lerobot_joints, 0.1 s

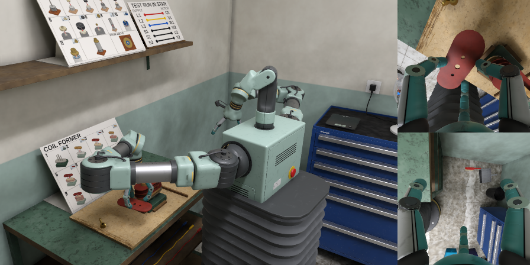R joints 100 72 -86 133 -141 114 -51, 430 -355 206, 39 -14 -91, -28 -96 2, 142, tips 0 -82 147, 71 41 147, -71 41 147. L joints 100 60 -102 127 -120 101 21, 390 279 118, 1 0 -100, 97 -23 0, 58, tips 0 34 146, 37 -22 147, -31 -15 146. Torso joints 388. Camera -520 998 878, 59 -71 -39, -76 -65 1
{"right_j1.pos": 100.1, "right_j2.pos": 71.5, "right_j3.pos": -86.2, "right_j4.pos": 133.4, "right_j5.pos": -140.7, "right_j6.pos": 114.5, "right_j7.pos": -51.5, "right_grip.pos": 100, "right_thumb_x.pos": 0.0, "right_thumb_y.pos": -81.9, "right_thumb_z.pos": 146.6, "right_index_x.pos": 70.8, "right_index_y.pos": 40.8, "right_index_z.pos": 146.7, "right_middle_x.pos": -70.8, "right_middle_y.pos": 40.8, "right_middle_z.pos": 146.7, "left_j1.pos": 100.1, "left_j2.pos": 60.2, "left_j3.pos": -102.3, "left_j4.pos": 126.9, "left_j5.pos": -120.1, "left_j6.pos": 101.4, "left_j7.pos": 21.4, "left_grip.pos": 41, "left_thumb_x.pos": 0.0, "left_thumb_y.pos": 33.9, "left_thumb_z.pos": 145.8, "left_index_x.pos": 37.1, "left_index_y.pos": -22.1, "left_index_z.pos": 146.5, "left_middle_x.pos": -30.5, "left_middle_y.pos": -14.6, "left_middle_z.pos": 146.0, "t1.pos": 388.4}

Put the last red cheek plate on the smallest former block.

{"right_j1.pos": 100.1, "right_j2.pos": 71.5, "right_j3.pos": -86.2, "right_j4.pos": 133.2, "right_j5.pos": -140.6, "right_j6.pos": 114.5, "right_j7.pos": -51.5, "right_grip.pos": 100, "right_thumb_x.pos": 0.0, "right_thumb_y.pos": -81.8, "right_thumb_z.pos": 146.7, "right_index_x.pos": 70.7, "right_index_y.pos": 40.8, "right_index_z.pos": 146.8, "right_middle_x.pos": -70.7, "right_middle_y.pos": 40.8, "right_middle_z.pos": 146.8, "left_j1.pos": 106.0, "left_j2.pos": 55.9, "left_j3.pos": -101.5, "left_j4.pos": 124.8, "left_j5.pos": -114.4, "left_j6.pos": 104.2, "left_j7.pos": 3.6, "left_grip.pos": 30, "left_thumb_x.pos": 0.0, "left_thumb_y.pos": 30.9, "left_thumb_z.pos": 145.1, "left_index_x.pos": 27.6, "left_index_y.pos": -16.4, "left_index_z.pos": 144.7, "left_middle_x.pos": -25.7, "left_middle_y.pos": -14.9, "left_middle_z.pos": 145.0, "t1.pos": 388.3}
